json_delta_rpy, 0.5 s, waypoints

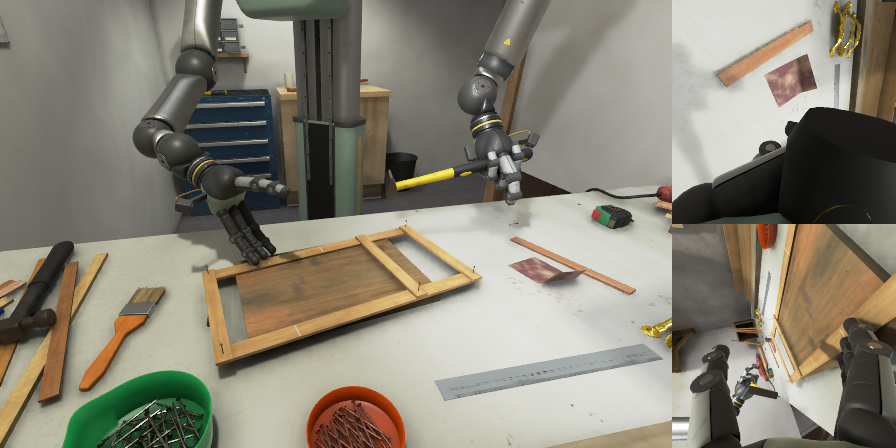R 445 251 105, -2 91 -41, 1 -41 -91, 126, tips 0 -75 145, 23 74 147, 0 74 147, -23 74 147. L 127 587 105, 39 48 -79, 73 37 58, 0, tips 0 10 135, 23 39 39, 0 18 66, -23 39 41. Camera 837 638 371, -75 -48 -44, -54 84 -1

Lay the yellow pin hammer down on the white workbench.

{"right": {"position": {"x": -1.7, "y": -0.5, "z": -2.5}, "rotation": {"roll": 0.2, "pitch": 0.3, "yaw": 0.0}, "thumb": {"thumb_x": 0.0, "thumb_y": 0.2, "thumb_z": 0.1}, "index": {"index_x": 0.0, "index_y": 1.8, "index_z": -1.9}, "middle": {"middle_x": 0.0, "middle_y": 4.9, "middle_z": -1.9}, "ring": {"ring_x": 0.0, "ring_y": -0.1, "ring_z": 0.0}}, "left": {"position": {"x": -113.5, "y": 10.8, "z": -20.0}, "rotation": {"roll": -10.7, "pitch": 27.8, "yaw": 7.2}, "thumb": {"thumb_x": 0.0, "thumb_y": -6.7, "thumb_z": -1.8}, "index": {"index_x": 0.0, "index_y": -50.8, "index_z": -18.3}, "middle": {"middle_x": 0.0, "middle_y": -37.7, "middle_z": -43.7}, "ring": {"ring_x": 0.0, "ring_y": -50.5, "ring_z": -22.5}}}
